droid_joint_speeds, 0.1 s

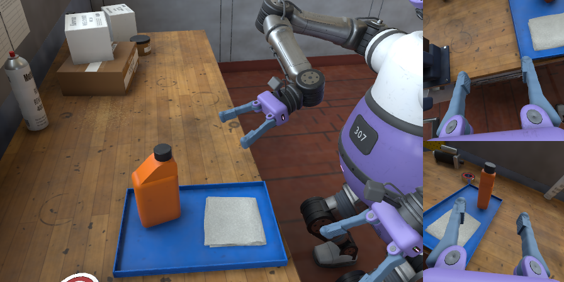R joints 105 7 -104 105 -154 76 101, 559 80 188, 92 24 -31, 26 -97 0, 100. L joints 92 98 -82 133 -112 61 41, 442 421 145, 71 0 -71, 0 -100 0, 100. Torso joints 113. Camera 709 722 645, -12 -79 -60, -99 15 0

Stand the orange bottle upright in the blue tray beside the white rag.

done
